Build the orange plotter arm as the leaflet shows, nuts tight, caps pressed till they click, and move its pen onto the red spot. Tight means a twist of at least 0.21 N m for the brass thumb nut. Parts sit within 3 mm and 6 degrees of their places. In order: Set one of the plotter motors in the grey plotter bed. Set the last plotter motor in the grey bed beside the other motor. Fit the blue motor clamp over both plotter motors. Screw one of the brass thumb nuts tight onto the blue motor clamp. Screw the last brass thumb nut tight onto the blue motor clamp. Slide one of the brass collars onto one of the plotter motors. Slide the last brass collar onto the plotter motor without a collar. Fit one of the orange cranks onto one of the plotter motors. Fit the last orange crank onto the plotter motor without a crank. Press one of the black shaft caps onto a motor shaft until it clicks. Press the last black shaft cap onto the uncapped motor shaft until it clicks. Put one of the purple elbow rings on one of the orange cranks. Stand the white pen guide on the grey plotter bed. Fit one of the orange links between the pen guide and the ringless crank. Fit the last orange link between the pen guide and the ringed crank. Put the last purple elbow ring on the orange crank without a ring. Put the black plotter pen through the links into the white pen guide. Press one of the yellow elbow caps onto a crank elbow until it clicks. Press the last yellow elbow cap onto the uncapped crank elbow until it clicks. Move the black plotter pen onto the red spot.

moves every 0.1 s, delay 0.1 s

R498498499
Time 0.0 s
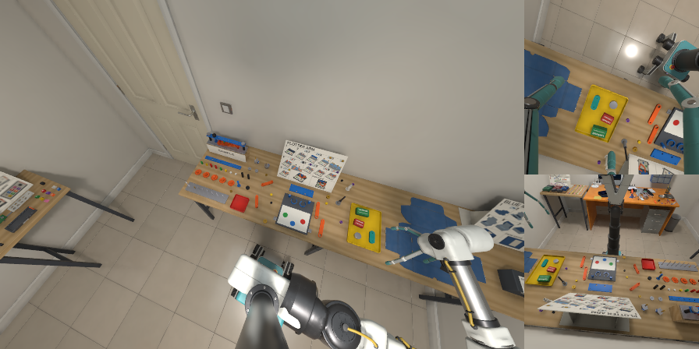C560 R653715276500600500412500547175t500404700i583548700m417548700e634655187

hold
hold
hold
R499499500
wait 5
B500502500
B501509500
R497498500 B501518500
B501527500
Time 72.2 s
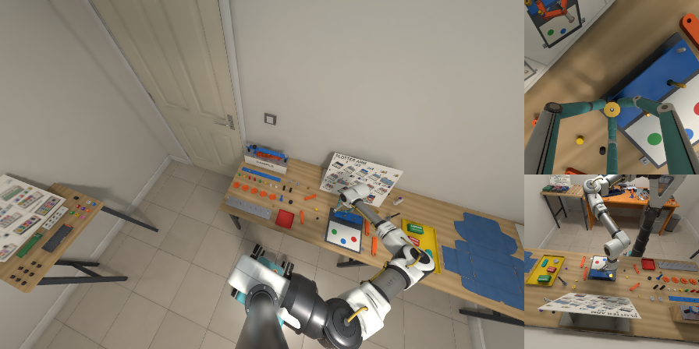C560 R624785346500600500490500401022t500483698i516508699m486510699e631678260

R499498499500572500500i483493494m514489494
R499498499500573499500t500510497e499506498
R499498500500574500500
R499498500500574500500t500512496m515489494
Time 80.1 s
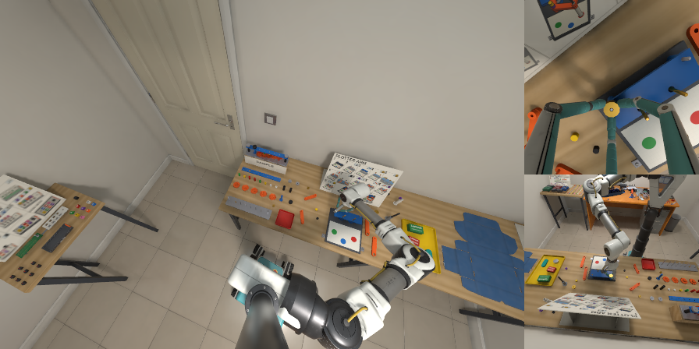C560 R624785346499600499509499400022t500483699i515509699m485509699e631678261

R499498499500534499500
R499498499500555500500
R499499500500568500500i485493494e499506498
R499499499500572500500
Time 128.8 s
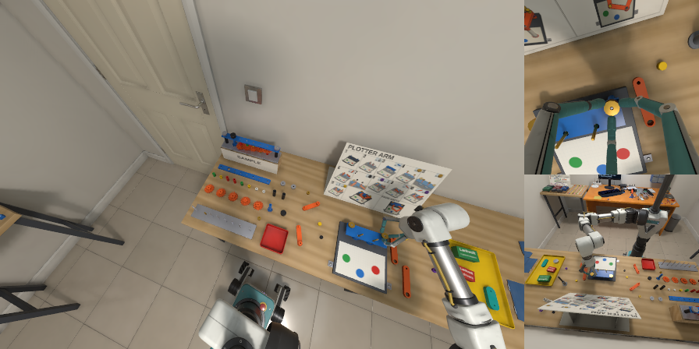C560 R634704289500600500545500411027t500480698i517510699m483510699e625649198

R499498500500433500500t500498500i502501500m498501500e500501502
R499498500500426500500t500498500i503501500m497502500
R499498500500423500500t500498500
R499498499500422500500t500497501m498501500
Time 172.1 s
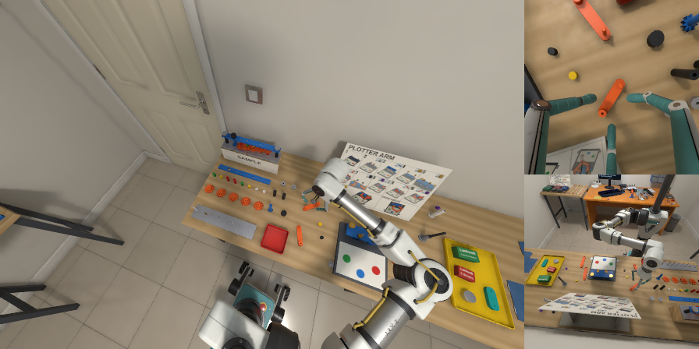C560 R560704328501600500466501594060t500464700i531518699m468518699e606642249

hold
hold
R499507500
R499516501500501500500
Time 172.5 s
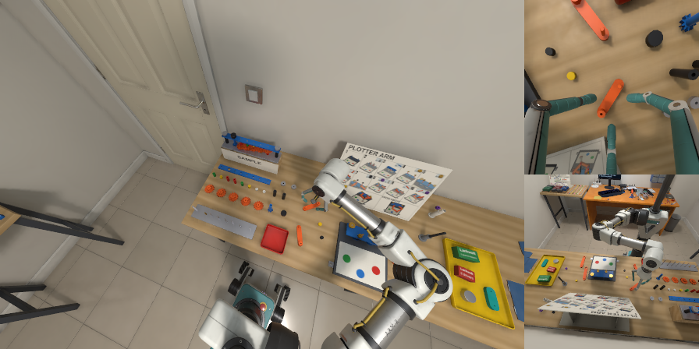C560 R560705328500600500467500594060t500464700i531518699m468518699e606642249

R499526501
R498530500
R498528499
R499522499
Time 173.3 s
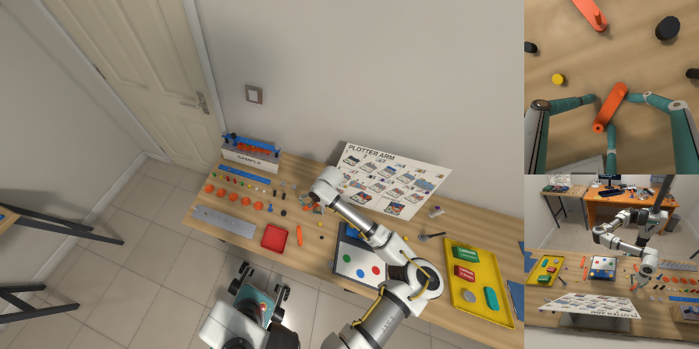C560 R560718329500600500467500595060t500464700i531518699m468518699e607649249

hold
hold
Rt500507502i490494500m510494500
Rt500512500
Rt500513499m509495500
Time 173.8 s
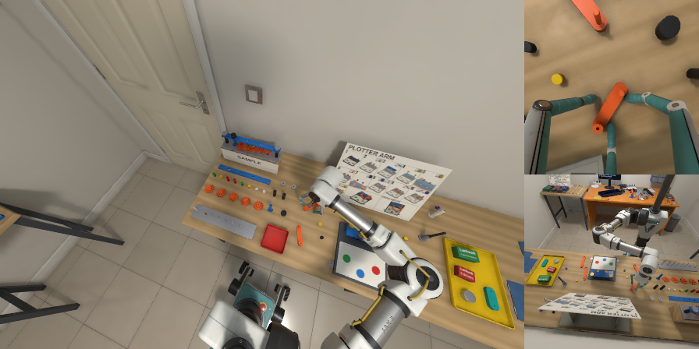C560 R560718329500600500467500595050t500467701i526515700m473515699e607649249

Rt500516497
Rt500513498
Rt500512498
Rt500512498m501497500
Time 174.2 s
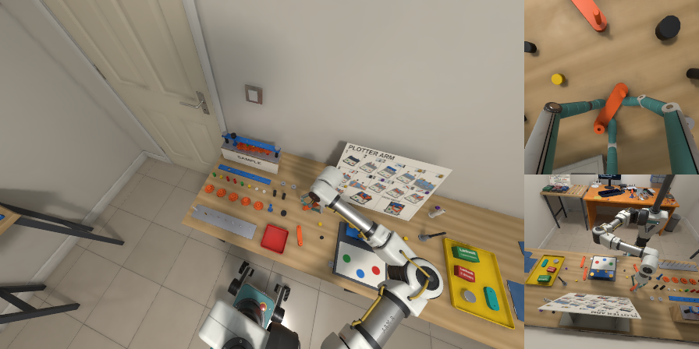C560 R560718329500600500467500595033t500483699i521515700m479515700e607649249

Rt500512497i499495499m501494499
Ri499492499m501491499
Ri498488498m501488498
Ri498486498m502485498
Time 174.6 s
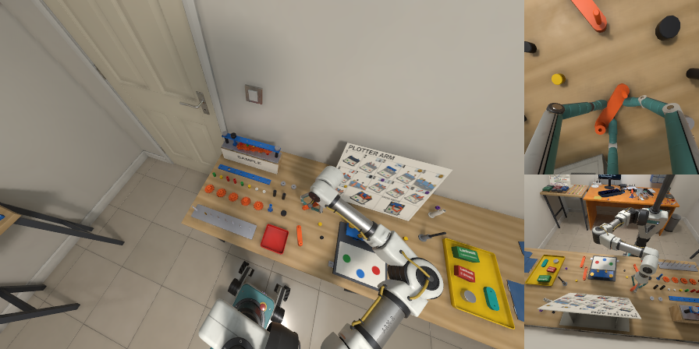C560 R560718329500600500467500595033t500485699i521515700m478515700e607649249

Rt500511497i498484498m503484497
hold
hold
R500487497500498500500
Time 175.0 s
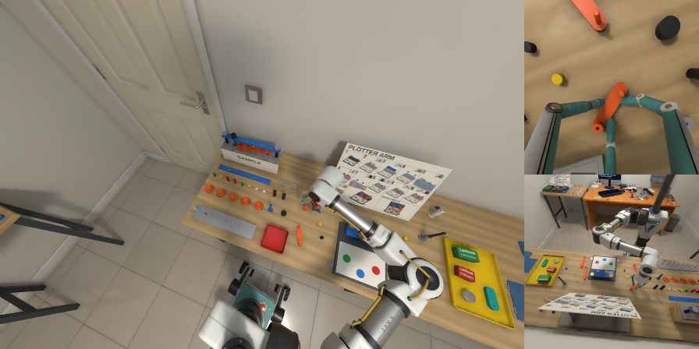C560 R560718329500600500467500595032t500481700i521511700m478511699e607649249

R502474495500496500500
R508458488500489500500e506480489
R515449479500483500500e511475480
R526450465500477500500
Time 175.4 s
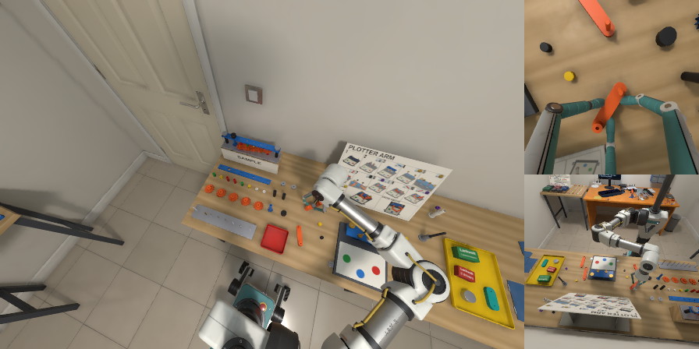C560 R561709326500600500461500592032t500481701i521510700m479510699e607646248

R536455452500474500500
R545467441499472499500
R549477435499471499500
R551485433499471500500
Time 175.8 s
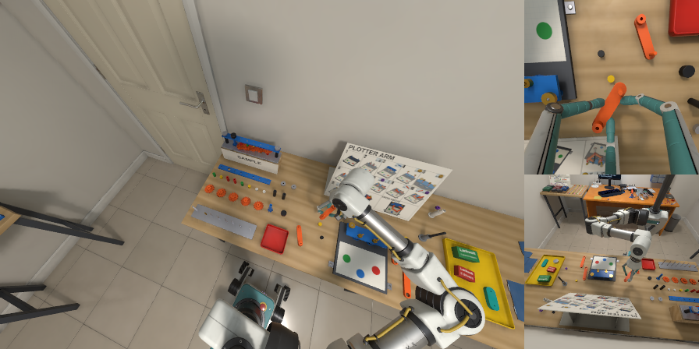C560 R574696311500600501436499577032t500481701i521510700m479510699e615641234

R550488434499471500500e524506426
R546490439499471500500
R540491446499472499500
R531493457499476499500
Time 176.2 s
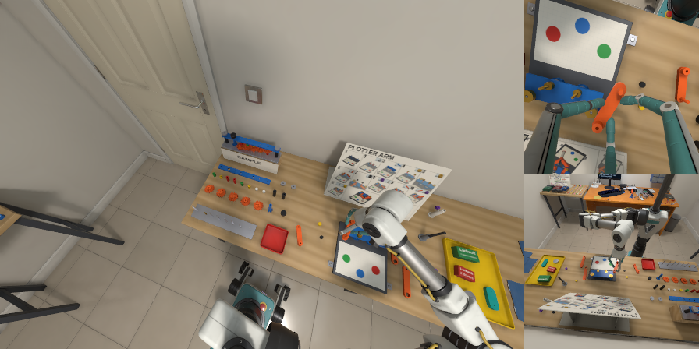C560 R590693291500600501415499553032t500481701i521510700m479510699e623642211

R523494468499482499500
R513496481499489500500
hold
R501498496499498500500
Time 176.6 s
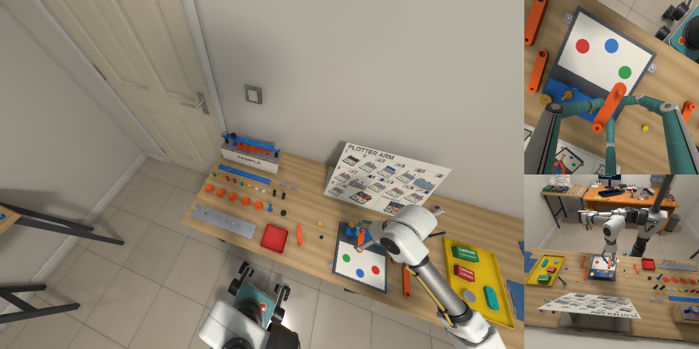C560 R597691282500600501406500535032t500480701i521510700m479510699e625644198

hold
hold
hold
R505503501498500497500
R511508501497501494500
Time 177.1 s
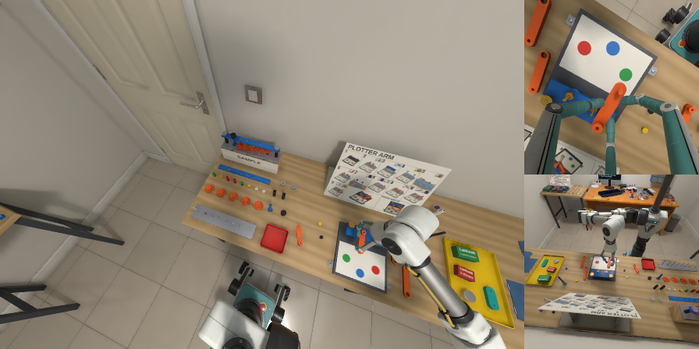C560 R597691281500600500406500534032t500481701i521510700m479510699e625644198

R512513501497501494500
R510514500
R505510499
hold
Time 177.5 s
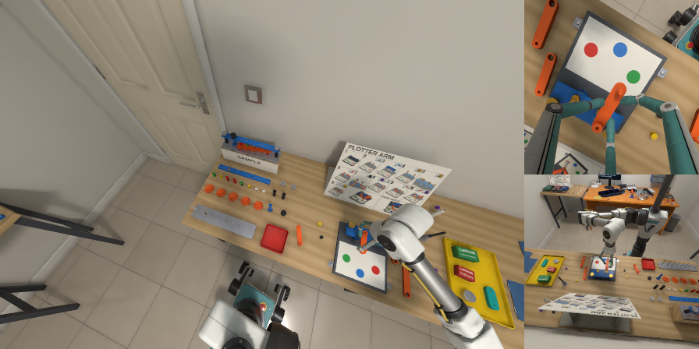C560 R601695281505600497406506535032t500480701i521510700m479510699e625645199

R499501500500500499500
hold
hold
hold
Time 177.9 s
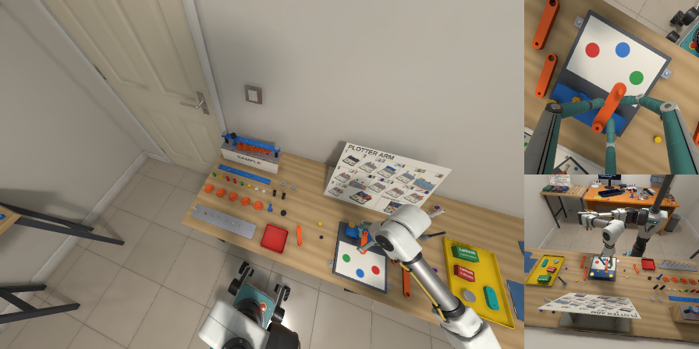C560 R602696281506600497406507535032t500481701i521510700m479510699e625646199

R499499499
R499501499
R499503499
R499505500
R498505500
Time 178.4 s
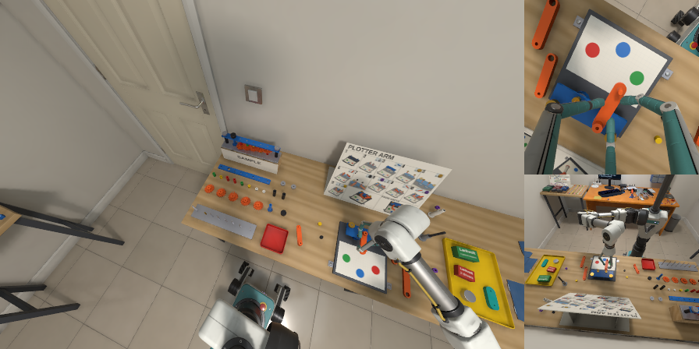C560 R602697281506600497406507535032t500480701i521510700m479510699e625646199

R498506500
R498507500
R499507500
R499506499i499505499m500504501
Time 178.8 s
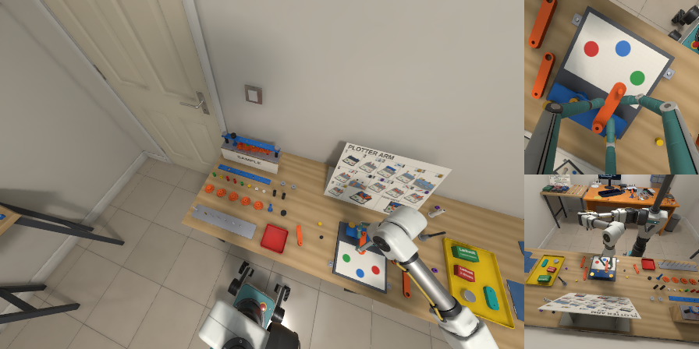C560 R602700281506600497406507535032t500480701i522510700m479510699e625647198

R499505499i499507499m500506502
R499505499i499507499m500507502
R498505500i501498499m501502500
R498506500i503489500m502496499
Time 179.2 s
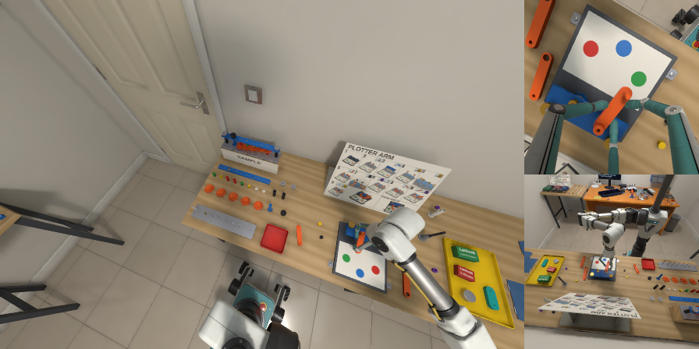C560 R602701281506600497407507535033t500488699i519521699m478518701e625648198

R497507500i501486501m501495499
R498498500
Ri501492501m499495499
Ri502488500m499492498
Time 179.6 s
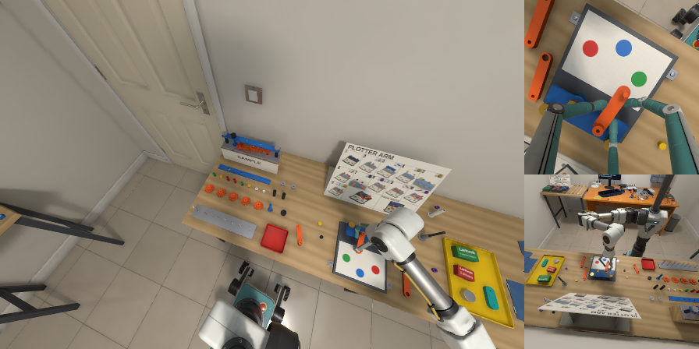C560 R603702281506600497407507535032t500486699i520517700m479515700e626649198

Ri502487499m499490498
Ri500486499m499488498
Ri500485498m499487498
R498500500i499485497m500487498
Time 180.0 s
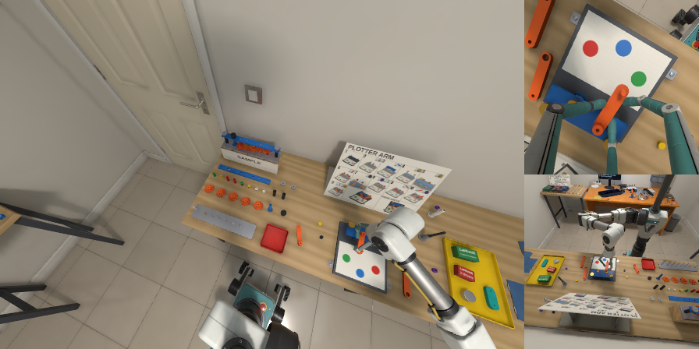C560 R602702281506600497406507535032t500483700i521514700m479513699e626648198

R498502500
R498504500
R499506500
R499506499
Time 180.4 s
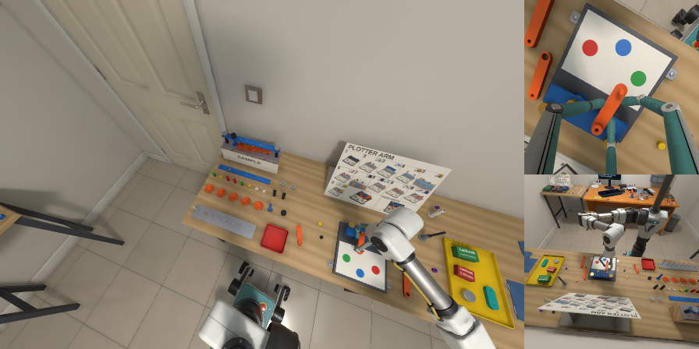C560 R602702281506600497406507535032t500482700i521512699m479511699e626649198

R499499500
hold
hold
hold
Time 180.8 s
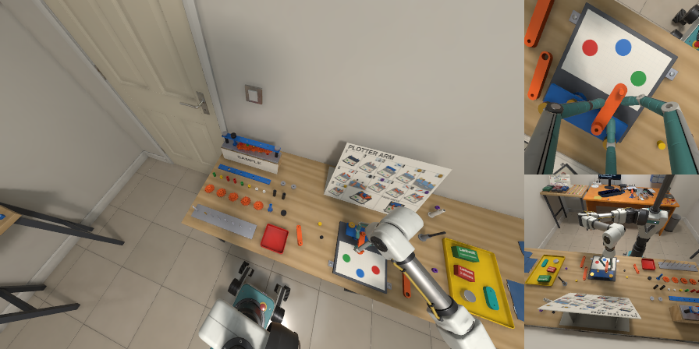C560 R602702281506600497406507535032t500481700i521511699m479511699e626649198

hold
hold
R499486499
R497473498500500501500
R490466498502499504500
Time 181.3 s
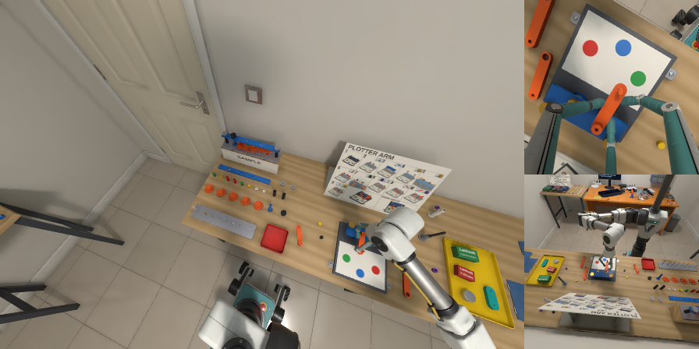C560 R602700281506600496406507535032t500481700i521511699m479511699e626648198

R484469497504499506500
R485480497503499506500
hold
hold
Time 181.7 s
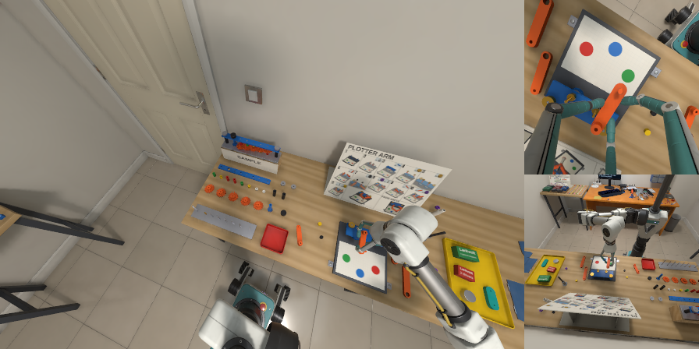C560 R598692280500600500406500534032t500481700i521511699m479510699e625645197

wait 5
R498499500
hold
hold
R502502501499499497500
R506506501497499495500
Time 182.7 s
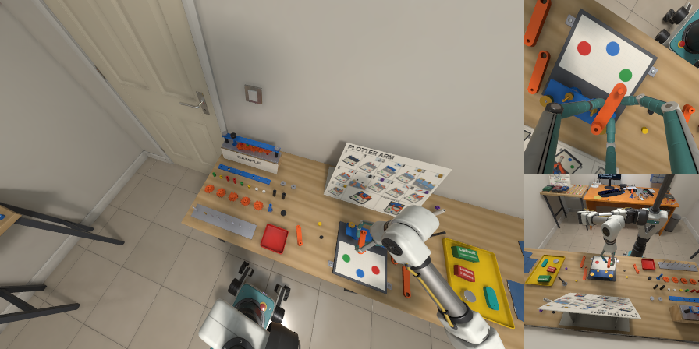C560 R597691280499600500406500534032t500481700i521511699m479510699e625645198

R509510502496498493500
R510511502496498493500e499498507
R507511501e499495502
R503509501499499497500e500495497
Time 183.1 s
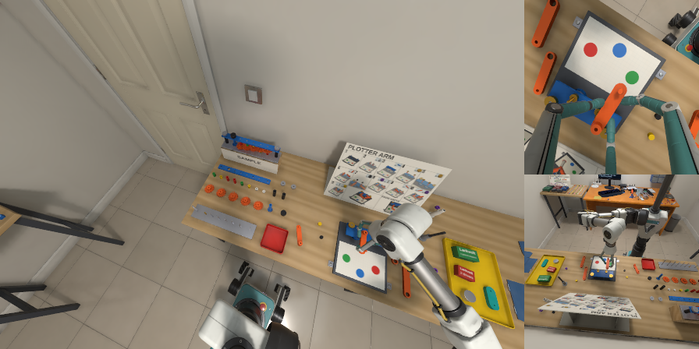C560 R601694281505600496405506532032t500481701i521511699m479510699e625646200

R500506500e500497497
hold
R499501499500500499500
hold
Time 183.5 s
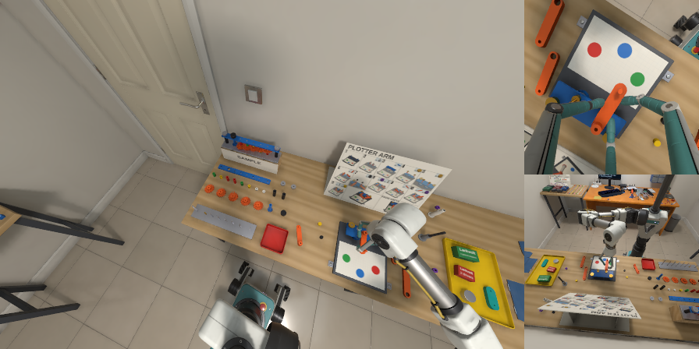C560 R602697281508600495405509531032t500481701i521511699m479510699e625644200

hold
hold
R499500500
R499502500
R499504500
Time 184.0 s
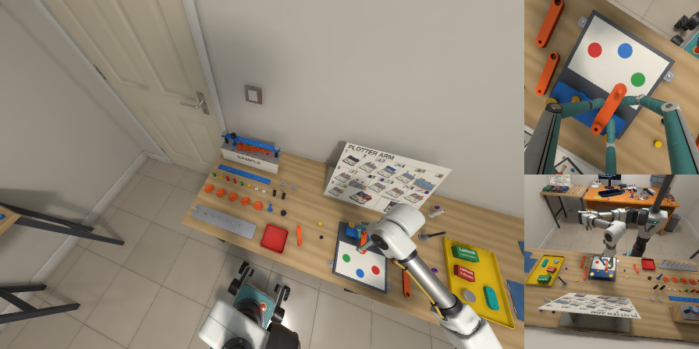C560 R602697281509600495405510531032t500481701i521511699m479510699e625644200

R499505499
R499506499
R499507499
R499507500
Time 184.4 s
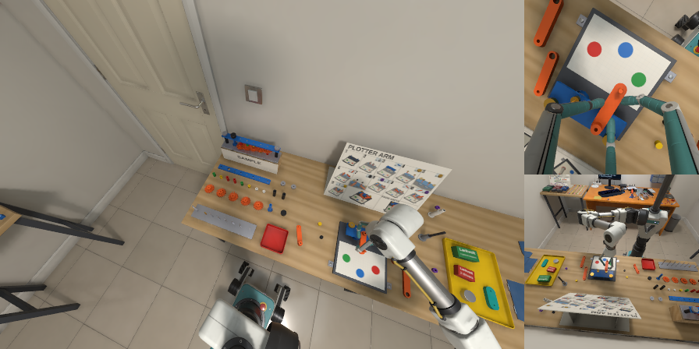C560 R602700281508600495405510531032t500481701i521511699m479510699e625645199

R498506500
R498506500
R498507499
R499499500
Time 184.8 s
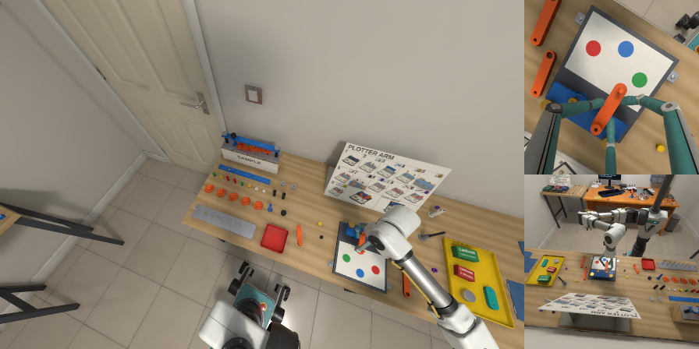C560 R602701281509599495405510531032t500481701i521511699m479510698e625646200

hold
hold
hold
hold
